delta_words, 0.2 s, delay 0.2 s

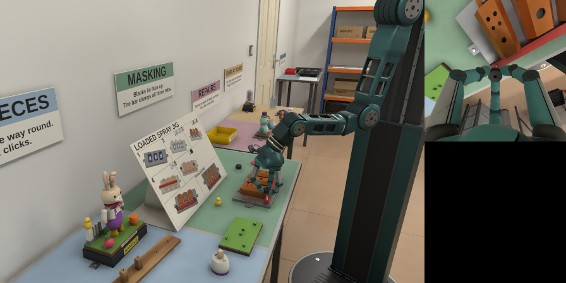R 192 532 938, 0 100 0, 100 0 9, 21, tips 0 -19 152, 16 9 152, -17 10 152. Base. Camera 601, 0 36 93, 100 0 0

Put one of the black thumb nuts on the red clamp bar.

R right 1 down 2 tipaway 0 close 15t500508497i490494495m510494495 B500500500
